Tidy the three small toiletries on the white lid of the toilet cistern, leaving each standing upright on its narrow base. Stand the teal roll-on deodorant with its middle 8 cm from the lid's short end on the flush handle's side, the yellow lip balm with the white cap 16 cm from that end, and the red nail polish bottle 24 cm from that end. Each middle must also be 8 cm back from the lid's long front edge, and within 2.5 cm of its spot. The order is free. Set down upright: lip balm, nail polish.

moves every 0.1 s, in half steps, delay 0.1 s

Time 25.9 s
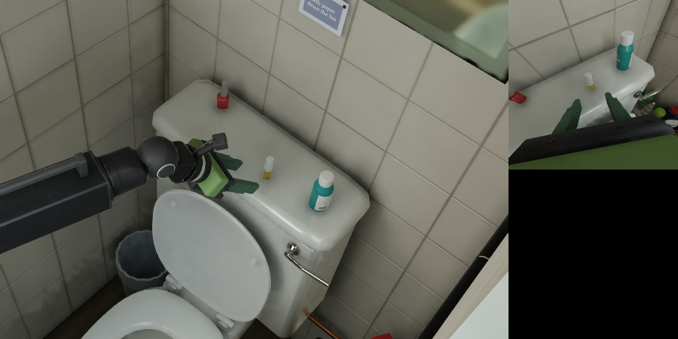C552 R525768448564567538551500414054e461724409

R546510526497500506500
R560514536496500507500
R561514537496500507500
R554512533496500507500
R538508524
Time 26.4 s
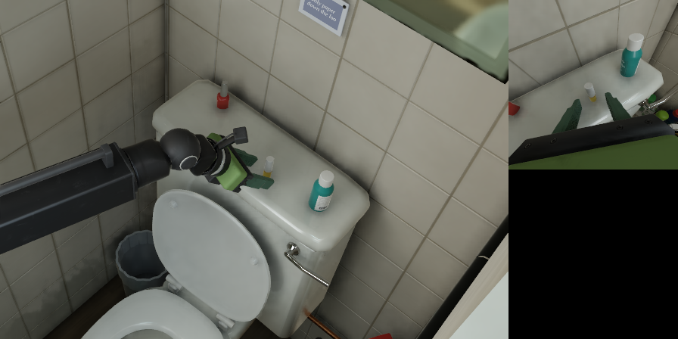C552 R536770454562570537551500414054e474724417

R525504515
R513502507
R506502503
hold
R500500500500500500460
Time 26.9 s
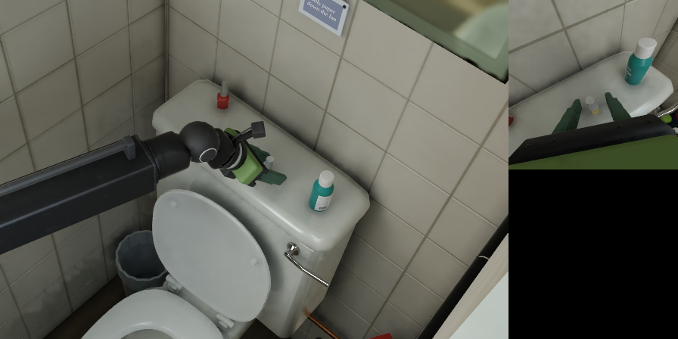C552 R540771456560571536551500414054e478724419

R500500500500500500460
R500500500500500500460
R500500500500500500463
hold
hold
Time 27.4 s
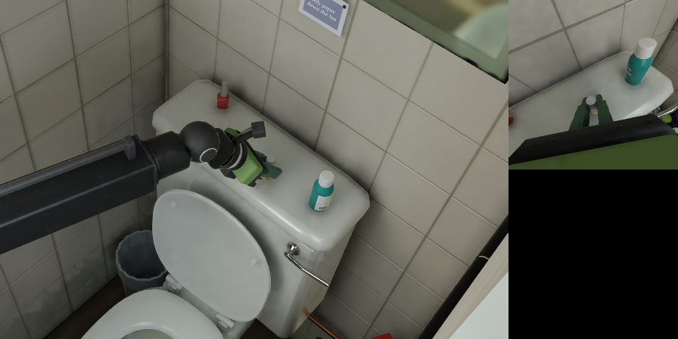C552 R540771456560571536551500414016e478724419

R500496500
R500492500501500496500
R501482501505500491500
R503470503509500484500
R503466503511500483500
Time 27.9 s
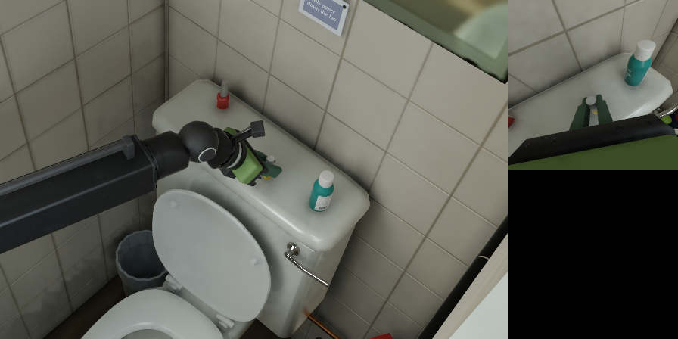C552 R540770457562569537551500414016e477724419

R501468501508500486500
R501478501507500490500
hold
hold
hold
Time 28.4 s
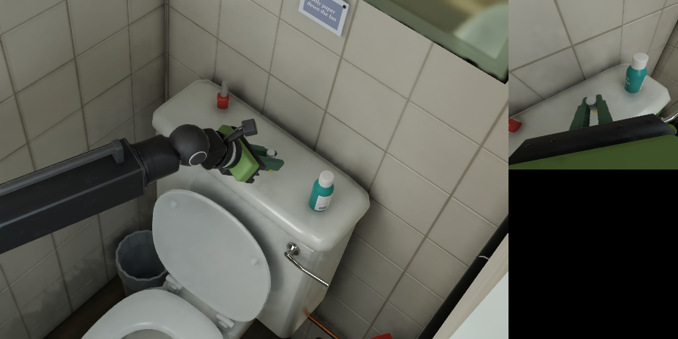C552 R541765457568561540551500414016e474724417

hold
R515502495
R532504492499502501500
R550514486496504507500
R557524485492504512500
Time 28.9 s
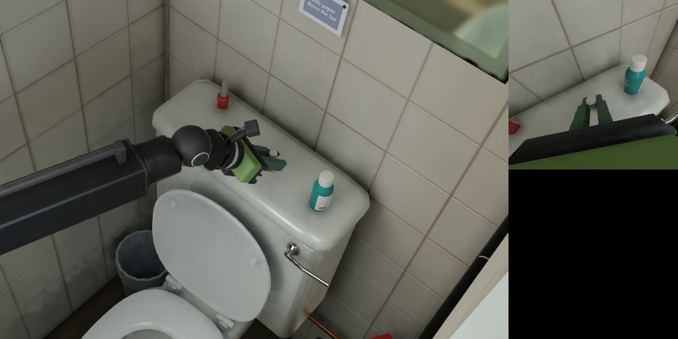C552 R544765456568562540551500414016e478724417

R546530485492504514500
R531528490492502514500
R513522495492502512500
R504516498495500509500
R501510499
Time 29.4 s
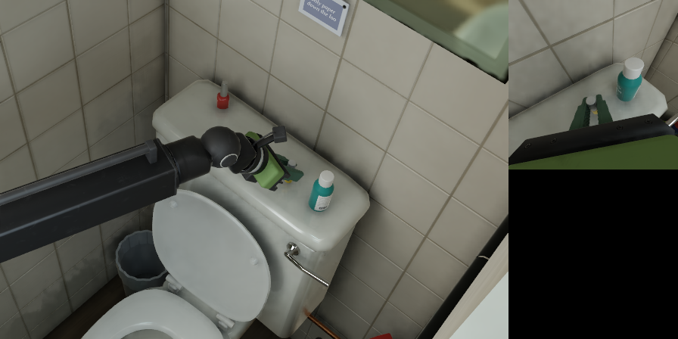C552 R552770454562570535549500413016e488724419

R499506499499500504527
hold
hold
hold
hold
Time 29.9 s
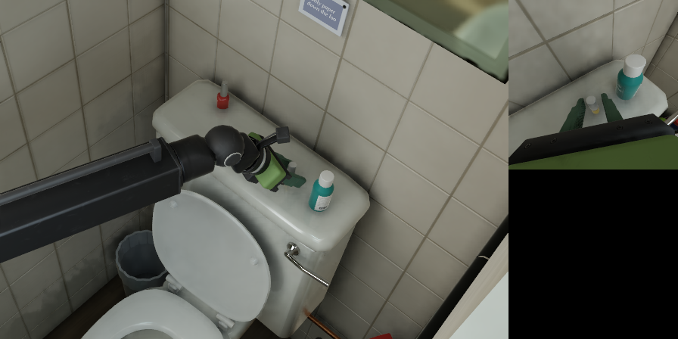C552 R551772454561572534549500413043e489724419

hold
hold
hold
R486498492
R468498484
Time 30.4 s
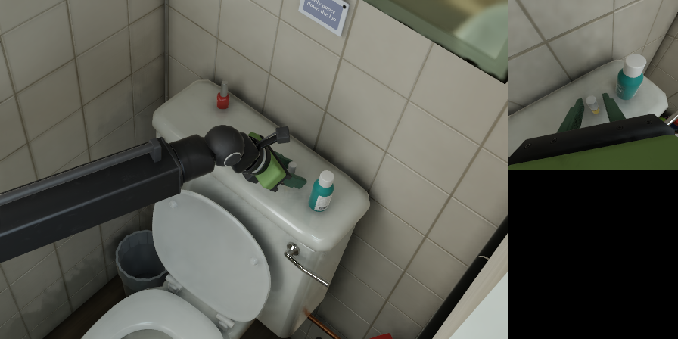C552 R551772454561572534549500413043e488724418

R440496483500498497500
R416496491500496497505
R397496514501492499500
R387496540501490499511
R387496564501488499500
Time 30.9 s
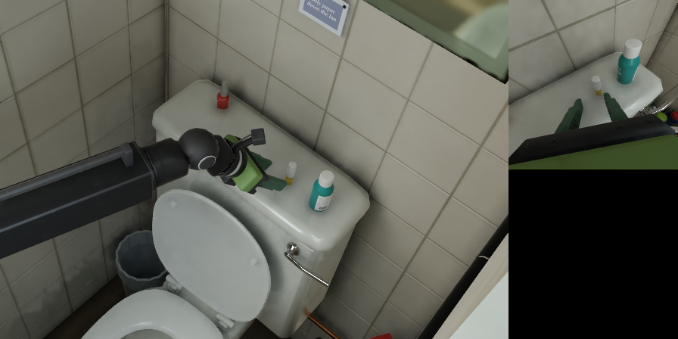C552 R536771453561570536551500414055e471724416

R389496577501486499507
R395496585501484499500
R399496589501484499500
R402496598501482499500
R411496603501482499500
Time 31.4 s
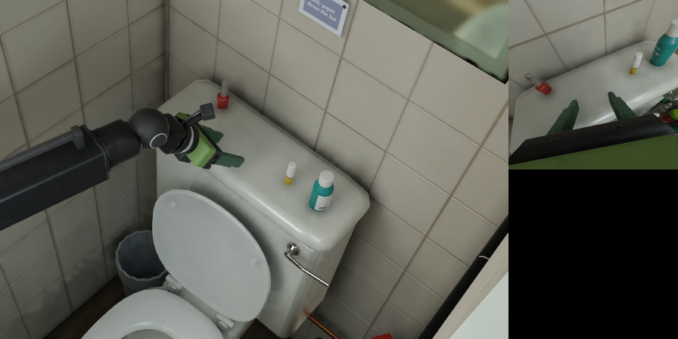C552 R515770468558569543559500419066e455724425

R431496605501484499500
R456496601501488499500
R482496581503490500500
R500498557
R506498529
